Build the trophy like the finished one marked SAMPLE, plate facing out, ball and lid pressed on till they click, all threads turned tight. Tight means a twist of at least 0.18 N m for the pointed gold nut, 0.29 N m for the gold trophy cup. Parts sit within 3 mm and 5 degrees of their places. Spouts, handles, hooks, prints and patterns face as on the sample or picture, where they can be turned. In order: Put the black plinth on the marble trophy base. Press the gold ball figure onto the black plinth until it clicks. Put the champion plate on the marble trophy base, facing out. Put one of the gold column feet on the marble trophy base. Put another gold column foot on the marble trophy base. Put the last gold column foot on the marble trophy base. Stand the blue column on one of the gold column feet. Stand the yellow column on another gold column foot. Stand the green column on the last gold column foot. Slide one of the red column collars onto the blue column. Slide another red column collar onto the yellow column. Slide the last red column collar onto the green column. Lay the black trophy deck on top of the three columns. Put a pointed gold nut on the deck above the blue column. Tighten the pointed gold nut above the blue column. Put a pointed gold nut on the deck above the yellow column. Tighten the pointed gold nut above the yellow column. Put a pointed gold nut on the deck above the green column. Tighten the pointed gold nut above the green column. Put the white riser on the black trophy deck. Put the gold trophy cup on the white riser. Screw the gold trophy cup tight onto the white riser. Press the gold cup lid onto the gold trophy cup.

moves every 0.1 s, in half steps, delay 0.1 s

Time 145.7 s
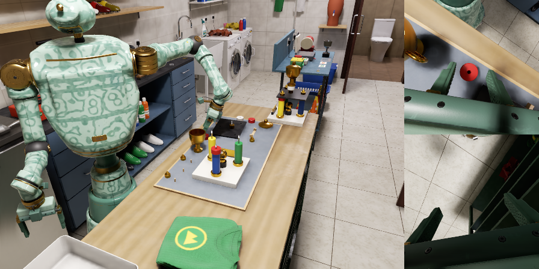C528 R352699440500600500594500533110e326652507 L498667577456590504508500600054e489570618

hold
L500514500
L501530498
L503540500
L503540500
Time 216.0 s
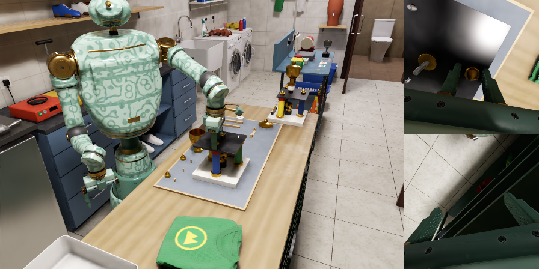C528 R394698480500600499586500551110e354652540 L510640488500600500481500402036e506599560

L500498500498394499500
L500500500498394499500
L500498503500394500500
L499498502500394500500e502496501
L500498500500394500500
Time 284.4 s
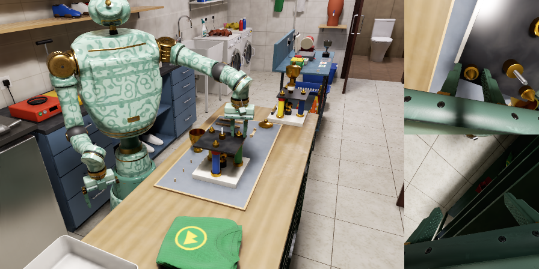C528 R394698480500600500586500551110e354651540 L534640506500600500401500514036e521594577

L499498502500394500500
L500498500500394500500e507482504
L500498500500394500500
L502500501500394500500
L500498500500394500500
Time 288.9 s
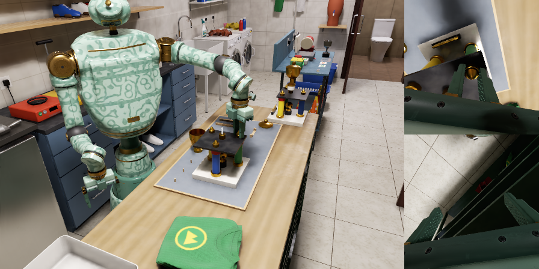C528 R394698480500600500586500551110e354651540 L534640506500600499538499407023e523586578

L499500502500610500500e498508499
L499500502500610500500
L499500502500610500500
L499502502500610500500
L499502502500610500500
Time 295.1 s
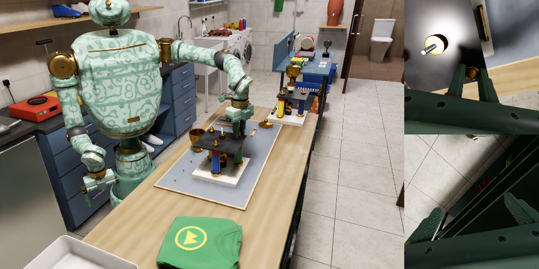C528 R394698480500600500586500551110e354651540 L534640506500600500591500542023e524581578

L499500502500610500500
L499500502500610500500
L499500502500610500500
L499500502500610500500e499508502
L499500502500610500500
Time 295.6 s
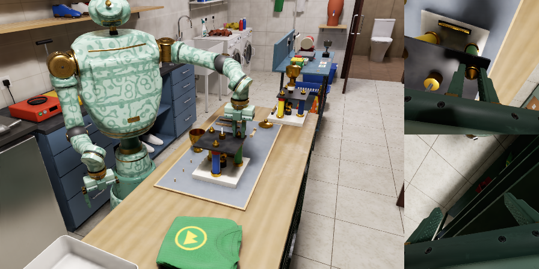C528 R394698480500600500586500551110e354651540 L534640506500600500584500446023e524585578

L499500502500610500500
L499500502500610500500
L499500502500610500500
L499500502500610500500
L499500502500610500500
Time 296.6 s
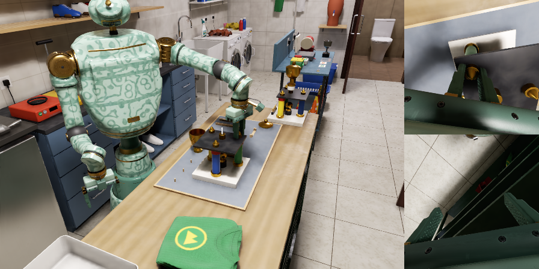C528 R394698480500600500586500551110e354651540 L534640506500600499414500448023e522592577

L499500502500610500500
L499500502500610500500
L499500502500602500500
L499500502500564500500
L499500502500524500500
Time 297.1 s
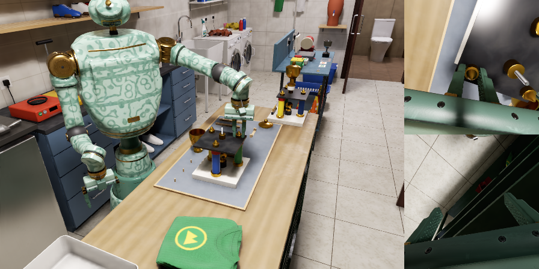C528 R394698480500600500586500551110e354651540 L534640506500600500405500530023e521595577

hold
hold
L499500502500454500513
L499500502500408500500
L499500502500388500500e507480504
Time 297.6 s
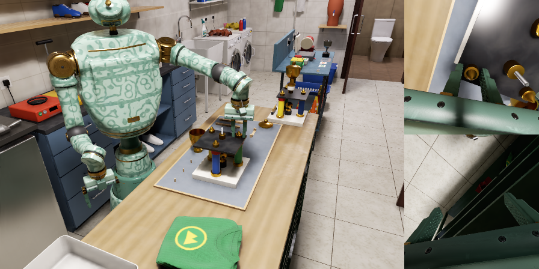C528 R394698480500600500586500551110e354651540 L534640506500600500401500513036e521595577

L500498500500388500500
L500498500500388500500
L500500500500392500500
L500498500500412500500
L500498503500442500476
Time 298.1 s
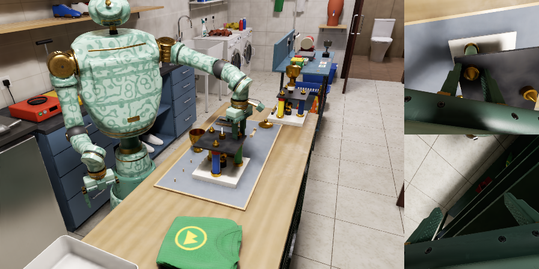C528 R394698480500600500586500551110e354651540 L534640506500600500441500419036e522590577

L499498502500506500500
L500498500500566500500
L500498500500594500500
L500498500500600500500
L500498500500600500500
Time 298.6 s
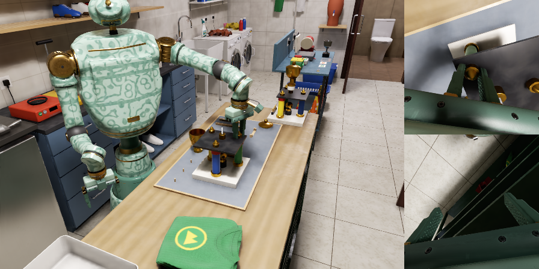C528 R394698480500600500586500551110e354651540 L534640506500600500410500456025e521592577

L499500502500596500500
L499500502500574500500
L499500502500548500500
L499500502500536500500
L500500500500494500500
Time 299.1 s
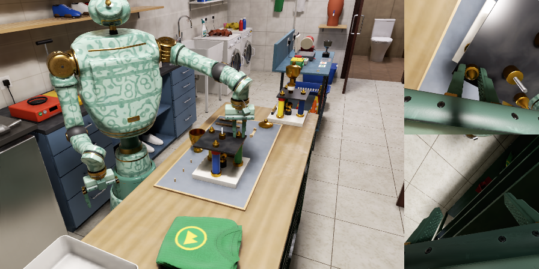C528 R394698480500600499586500551110e354651540 L534640506500600500401500514024e521594577

hold
hold
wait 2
L499500502500508500500
L499500502500516500500
L499500502500522500500
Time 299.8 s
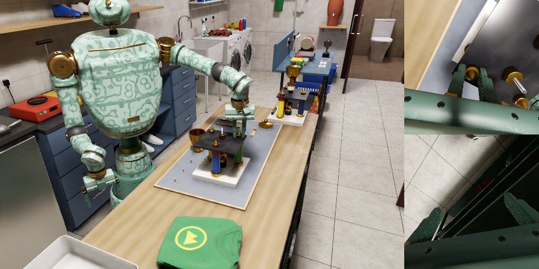C528 R394698480500600500586500551110e354651540 L534640506500600500400500508023e521594577

L500500500500524500500
L500498500500492500500
hold
hold
hold
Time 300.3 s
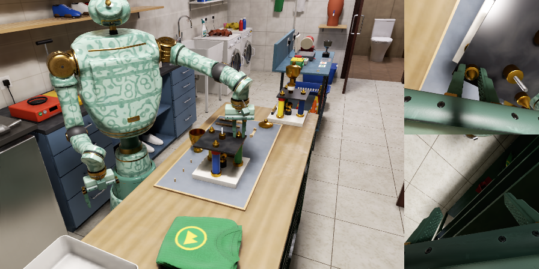C528 R394698480500600500586500551110e354651540 L534640506500600500400500510023e521594577

hold
L499498502500500500513
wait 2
L500500500
L500488500
L500468503
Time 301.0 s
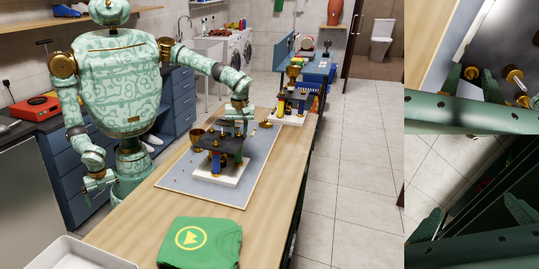C528 R394698480500600499586500551110e354651540 L534640506500600500400500510036e521594577

L503462524497486500519
L508476559496462499500
L511498588494444500500
L513516603493438499500
L514526604493434499500
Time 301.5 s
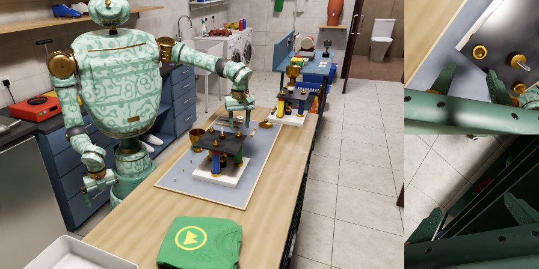C528 R394698480500600500586500551110e354651540 L535635516501600497401500486055e527592589

L516528605493434499500
L514528607494434498500
L516528608495434496500
L516528605495434496500
L517528606495434496500
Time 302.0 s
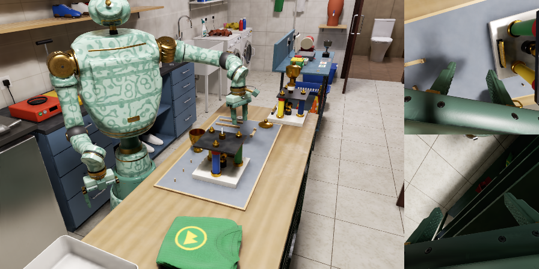C528 R394698480500600500586500551110e354651540 L540643547508599492431500428055e530588626

L514526607497434495500
L516526608498434493500
L516526608498434493500
L516526608498434493500
L516526608501434493500
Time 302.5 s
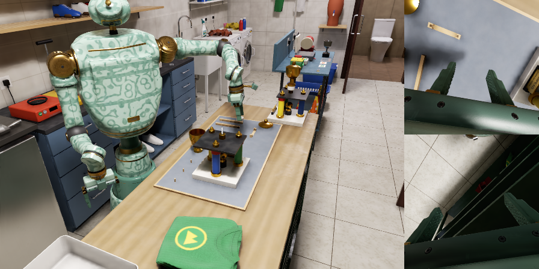C528 R394698480500600500586500551110e354651540 L544649572516599496479499402055e526578645

L516526608501436493500
L514526607501436493500
L513526611504434493500
L513526611505434494500
L513526611505434494500e482476521
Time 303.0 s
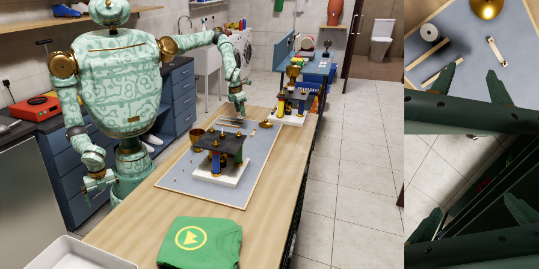C528 R394698480500600499586500551110e354651540 L548658604522597510544500410055e518563657

L513526603505438494500
L509524592504446495500
L506526570503460497500
L503528539503476497500
L501524514503490500500
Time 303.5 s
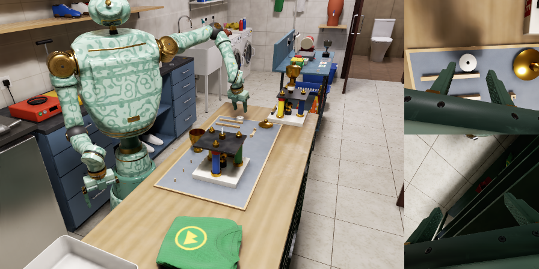C528 R394698480500600499586500551110e354651540 L550665627518596523581499441055e516561659

hold
hold
hold
hold
hold
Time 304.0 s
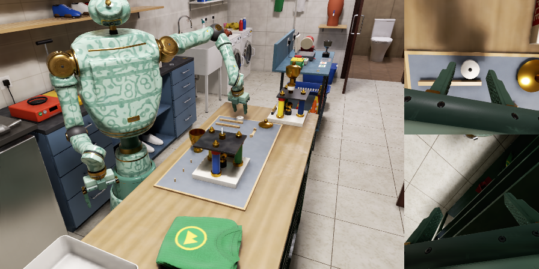C528 R394698480500600499586500551110e354651540 L550667628517596524582500443055e517562659

hold
hold
L500514497
L498530496
L500540497
L498540499
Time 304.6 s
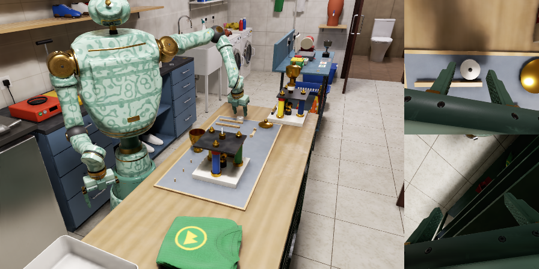C528 R394698480500600499586500551110e354651540 L550671628517596524582500442055e518564657

L497534500
L497526500
L500514500
L500504500
hold
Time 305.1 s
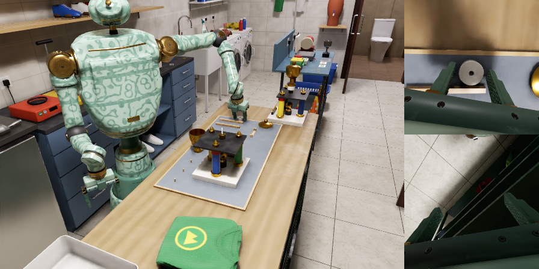C528 R394698480500600499586500551110e354651540 L550679627517596524582500443055e520569655

L499498502500500500471
hold
hold
hold
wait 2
L500480500
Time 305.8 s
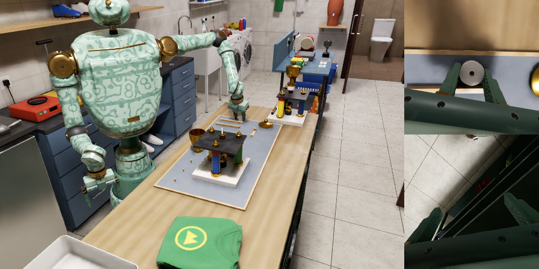C528 R394698480500600499586500551110e354651540 L550678628517596524582500443038e520569655

L498458496
L492436472498502499500
L484426445500506500500
L479434417500508500500
L473450399500510500500
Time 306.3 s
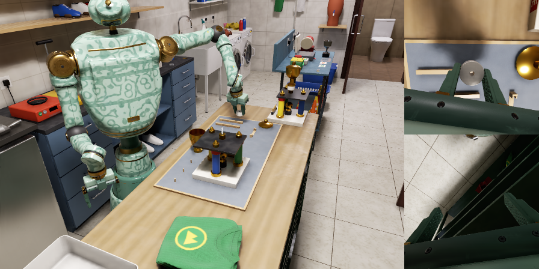C528 R394698480500600499586500551110e354651540 L548665620518596523580500440038e518563657

L470458388500510500500
L468458386500510500500
L468458386500512500500
L470458388500512500500
L468460389500510500500
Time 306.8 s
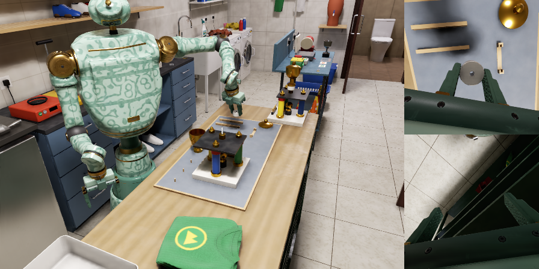C528 R394698480500600499586500551110e354651540 L539652587520596521573500432038e526578645

L468460389500510500500e525558411
L470458388500512500500
L471456389500512500500
L468458389500510500500
L468458389500510500500
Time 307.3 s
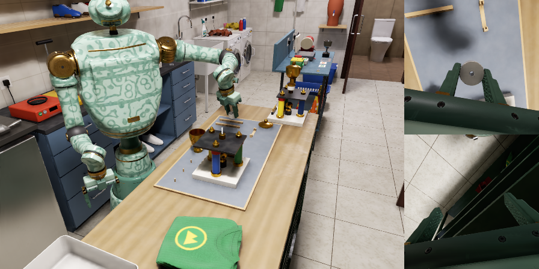C528 R394698480500600499586500551110e354651540 L531641558522596519566500425038e531590619

L470458388500512500500
L470458390500512500500
L468458389498512499500e485466391
L468456389498510499500e477458391
L468456389498510499500e469458395
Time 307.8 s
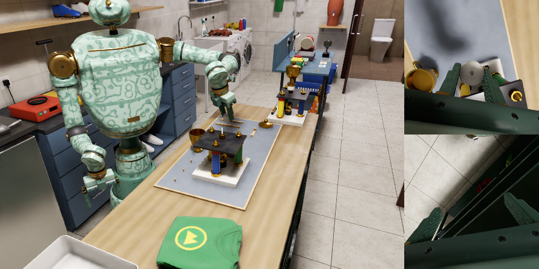C528 R394698480500600499586500551110e354651540 L523629528524595518558500419038e528584588

L470460393498510499500
L474464404497510500500
L476474420499510502500
L486496449e471492460
L494516476e486502483
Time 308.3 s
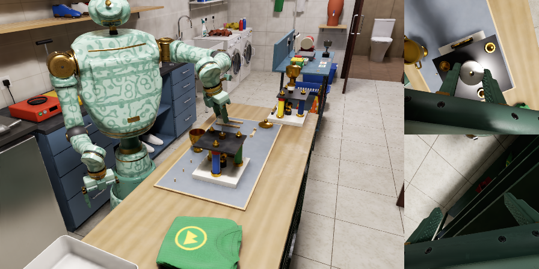C528 R394698480500600500586500551110e354651540 L517622505525595516552501414038e518578567

L500516494e497508497
L502508501e500508500
Le502500501
hold
hold
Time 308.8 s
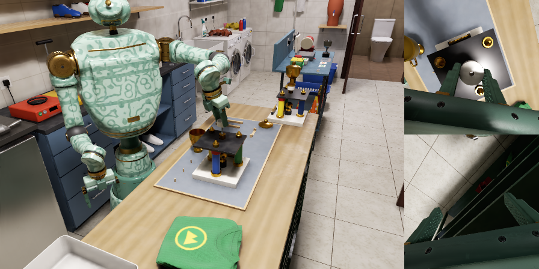C528 R394698480500600500586500551110e354651540 L517624504525596515552500414038e517578566

hold
hold
L499500502
hold
L500500503
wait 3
L499500502
L499506502
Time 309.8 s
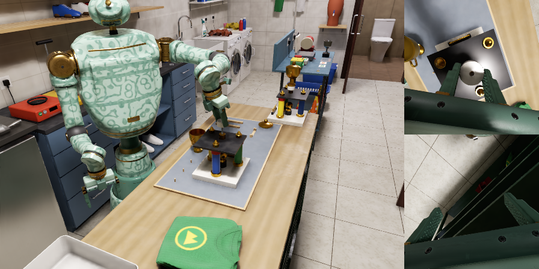C528 R394698480500600500586500551110e354651540 L517625504525596515552500414038e517579567

L500510503
L502508501
L500506500
L497508500
L499510502
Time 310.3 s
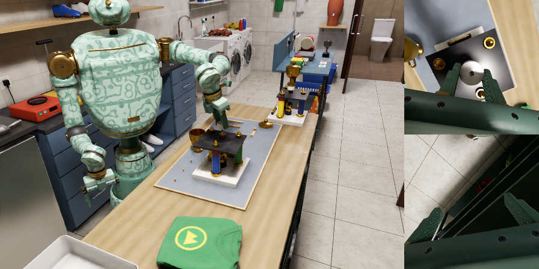C528 R394698480500600500586500551110e354651540 L517627504525596515552500414038e517580567

L500510500
L500510500
L499510502
L499508502
hold
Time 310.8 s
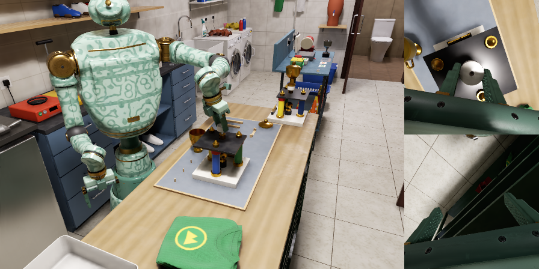C528 R394698480500600500586500551110e354651540 L517630504525596515552500414038e517582567

hold
hold
L500508500
L500516500
L499518502
L499514502
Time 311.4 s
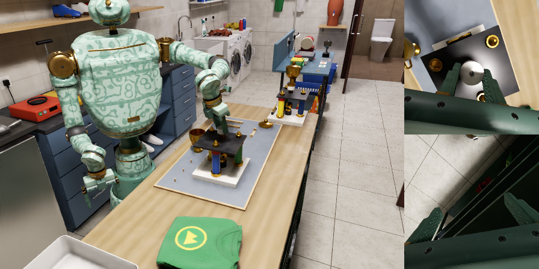C528 R394698480500600500586500551110e354651540 L517633504525596516552500414038e517584567

L499508502
hold
hold
L500500500
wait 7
L500500500500500500512
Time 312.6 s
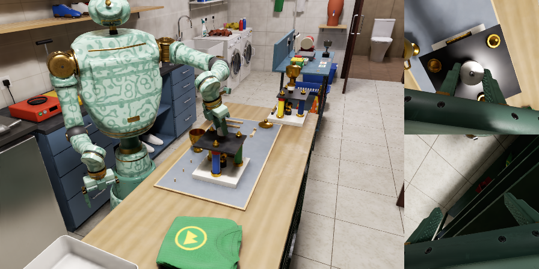C528 R394698480500600499586500551110e354651540 L517634504525596516552500414038e517585567

hold
hold
L499498502
L499494502
L500480500
L499462502
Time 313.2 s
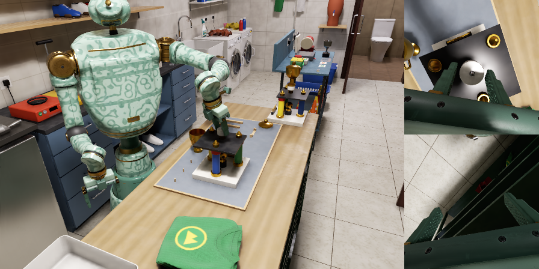C528 R394698480500600499586500551110e354651540 L517633504525596516552500414050e517584567

L495432509499498502500
L486418522497492503540
L467448554494478508540
L450492581490468512528
L444526594490462515500
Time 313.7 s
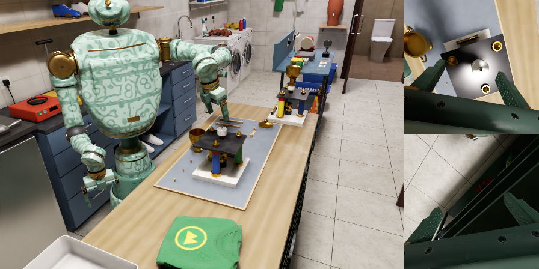C528 R394699480500600500586500551110e354651540 L511620514519597513563498422093e523573576

L444544594490462515500
L442552593488462514500e532536585
L442554590487462512500
L445554590487462512500
L449558582487466512500
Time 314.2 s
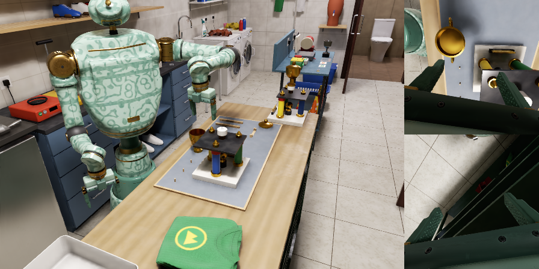C528 R394698480500600500586500551110e354651540 L498631535506600506583498445093e530578593

L461564561491474508500
L476564537493484505500
L489552517
L498534506
L500516503
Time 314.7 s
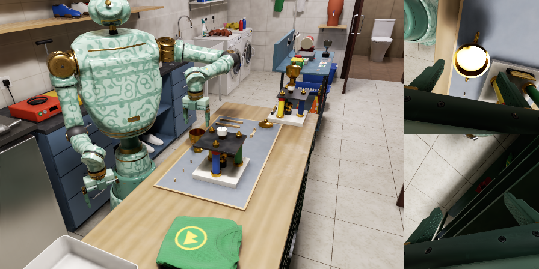C528 R394698480500600500586500551110e354651540 L491647547500600500591500459093e531588607

hold
hold
L498502499
L498514499
L498526499
L498534499
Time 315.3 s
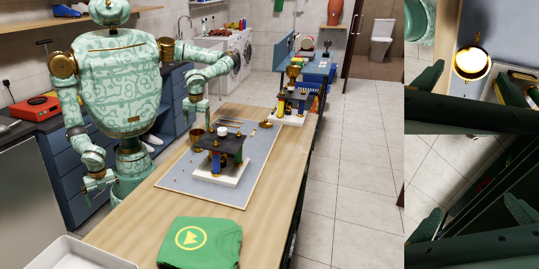C528 R394698480500600499586500551110e354651540 L491649547500600500591500460093e531589607

L498536499
L498532499500498500500
L500524500
L500512500500500500500
hold
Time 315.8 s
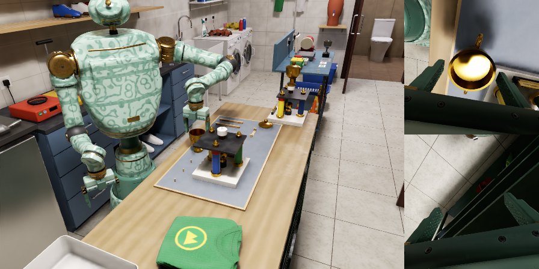C528 R394698480500600499586500551110e354651540 L490658546500600500592500460093e530593607

hold
L499498502500500500471
hold
hold
L500500500
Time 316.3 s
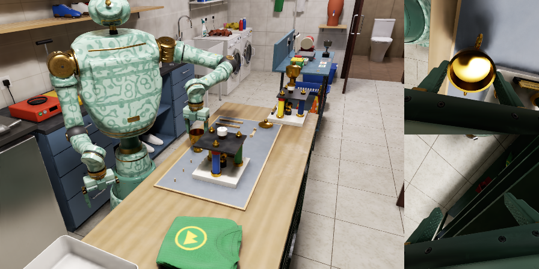C528 R394698480500600499586500551110e354651540 L490658546500600500592500460078e530593607

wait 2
L500478500
L500454500
L498420499
L498394499
L500376497500496500500
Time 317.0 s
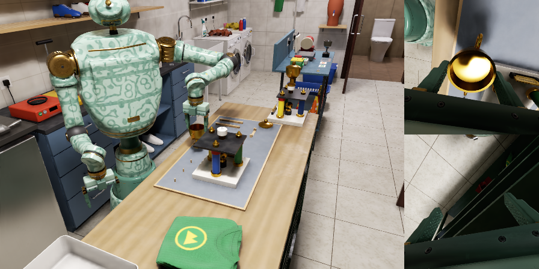C528 R394698480500600499586500551110e354651540 L490646546500600500592500460078e531585606

L504376493500490500500
L514388478500472500500
L522404461500452500500
L529430451500440500500
L530452449500436500500
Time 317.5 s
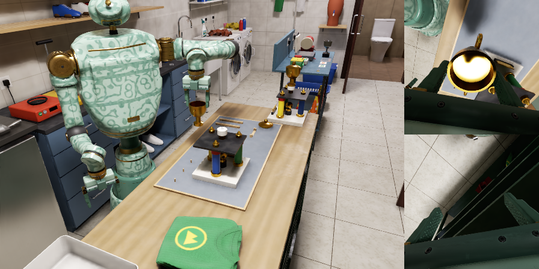C528 R394698480500600499586500551110e354651540 L493619542500600500598500479078e532571603

L530468449500434500500
L530474449498434499500
L530478449498436499500
L530478449498436499500
L531478451500434500500
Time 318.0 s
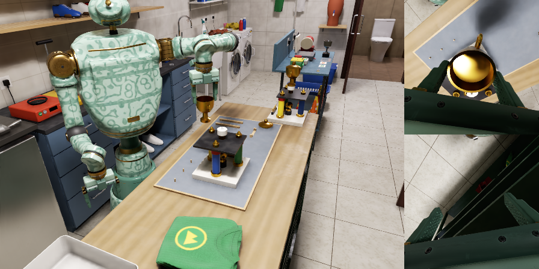C528 R394698480500600499586500551110e354651540 L501610528500600500592500538078e530563595

L531478451500436500500
L531478451498436499500
L529476451498436499500e483482465
L529476451498436499500
L529478451498436499500
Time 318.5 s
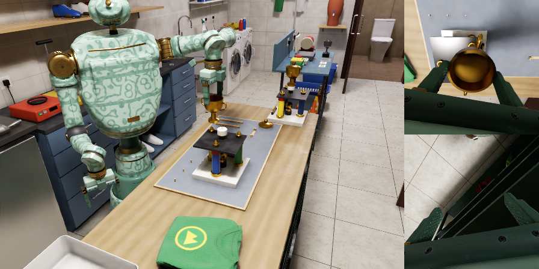C528 R394698480500600499586500551110e354651540 L510604514500600500550500587078e525555583

L528482455498442499500
L524490463498450499500
L515504476498468499500
L508516488498484499500
L503514497500494500500
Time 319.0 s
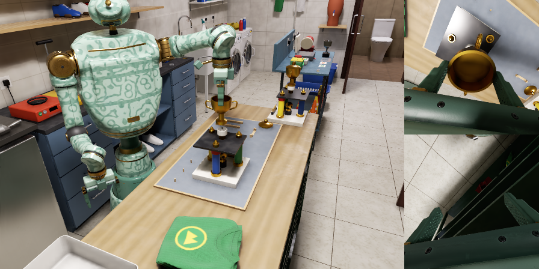C528 R394698480500600499586500551110e354651540 L516602504500600500510500600078e521553577

L500506500
hold
hold
L499504502
L497510503
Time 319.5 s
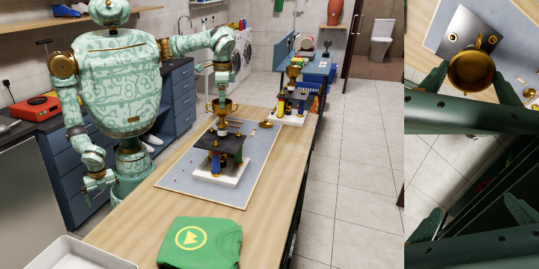C528 R394698480500600500586500551110e354651540 L517604504500600500507500600078e521554576

L500510503
L500508503
L499508502
L499508502
hold
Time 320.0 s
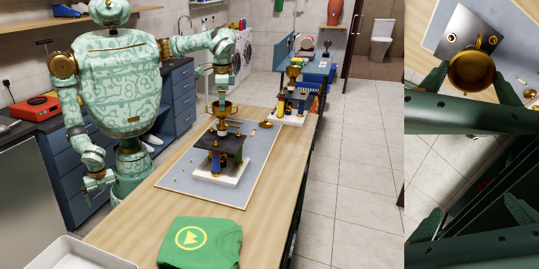C528 R394698480500600500586500551110e354651540 L517607504500600500507500600078e521555577

hold
L499498502
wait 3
L497498500500500500512
hold
hold
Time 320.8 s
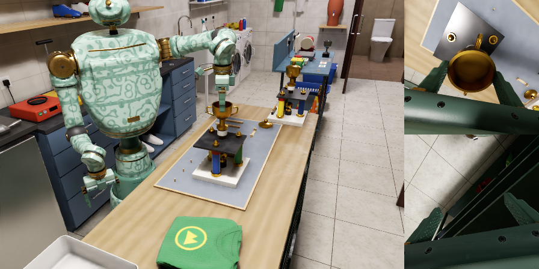C528 R394698480500600499586500551110e354651540 L517607504500600500507500600089e521555577

L500500500
hold
L500498500500486500500
L499494502500472500500
L499490502500464500500
